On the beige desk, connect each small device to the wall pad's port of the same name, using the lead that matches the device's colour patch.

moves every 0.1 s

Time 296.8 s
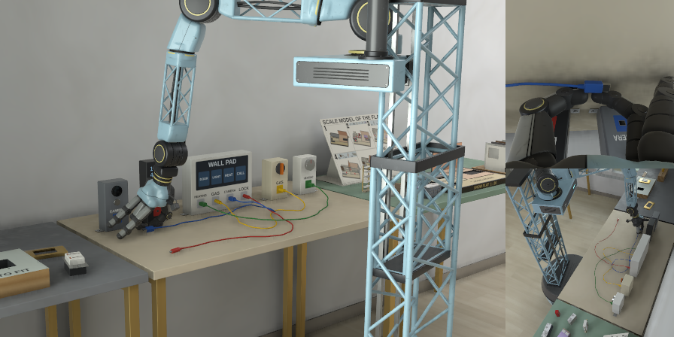C511 R417659793468592522428491431004t500485658i530621661m500513660r470622660e465483777

R512494484500498500500t500499500r500504496
R506485493500495500500
R502482499500491499500
R502486499500486499500r500503497
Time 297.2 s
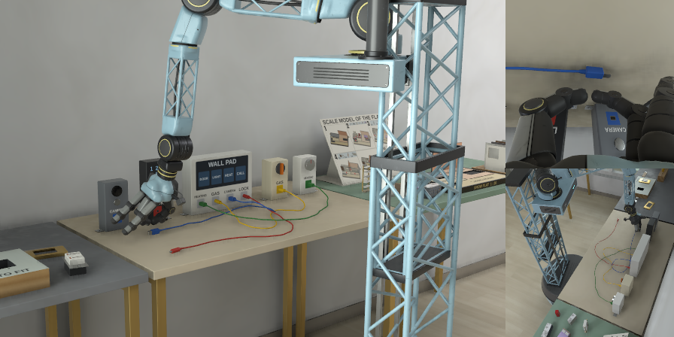C511 R420653790467592519436492424005t500484658i530621661m500513660r470622660e466477778

R503492497499482500500
R503495498499481500500r500503497
R503497498500482500500e509497531
R504498497500482500500
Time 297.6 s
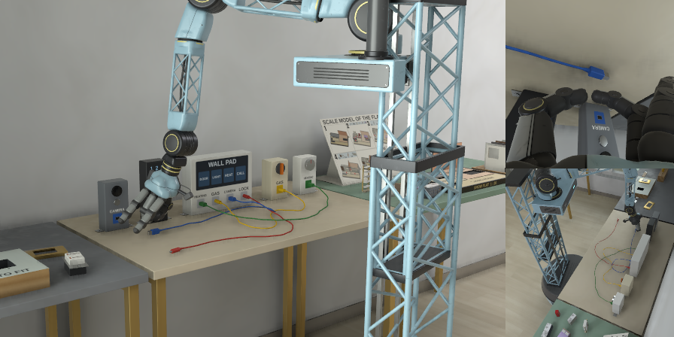C511 R421651789463592510456492411005t500484658i530621661m500513660r470621660e469475789

R504498497499481500500r500503497
R503498498499481501500
R503498498500482501500
R503498496500482500500r500503497
